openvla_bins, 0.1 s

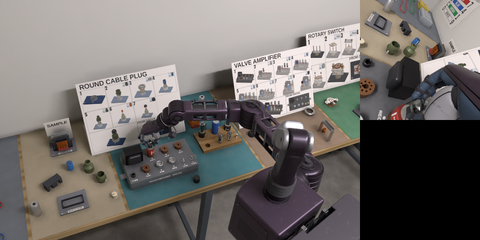R -118 91 1410, -6 71 71, -99 -11 2, 20, tips 13 22 104, 19 53 105, 6 57 105, -8 36 47, -18 35 43. Base. Camera 1162, 4 -72 -69

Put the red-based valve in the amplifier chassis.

128 130 129 128 128 128 17 129 130 126 128 127 128 128 127 127 128 128 128 128 128 128 128 128 128
